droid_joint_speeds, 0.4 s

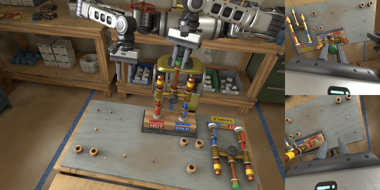R joints 136 64 -121 123 -83 82 62, 405 -270 264, 29 -4 -96, -14 -99 0, 35. L joints 113 6 -79 84 -79 98 55, 417 -59 357, 21 -10 -97, -43 -90 0, 26. Torso joints 432. Base. Camera 1016 -125 739, -73 -8 -67, -12 99 0

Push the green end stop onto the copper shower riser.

[0.00, 0.00, 0.00, 0.00, 0.00, 0.00, 0.00, 0.68, -0.09, 0.03, -0.06, 0.13, -0.07, -0.09, 0.07, 1.00, 0.000, 0.000, 0.000, 0.000]
